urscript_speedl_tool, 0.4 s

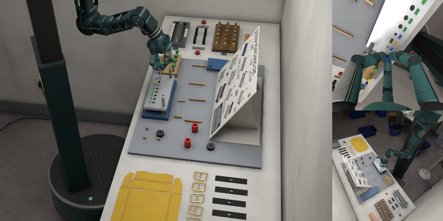R -45 1225 1600, 0 100 0, -99 0 17, 7, tips 0 -12 151, 10 6 151, -10 6 152. Base. Camera 1358, -1 68 73, 100 2 0

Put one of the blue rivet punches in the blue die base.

speedl(in_tool([-0.002, 0.000, 0.039, -0.01, 0.02, 0.00]), a=5)
rq_move(255)
set_thumb([0.000, 0.000, 0.000])
set_index([0.000, 0.000, 0.000])
set_middle([0.000, 0.000, -0.002])
set_base([0.000, 0.000, 0.000])
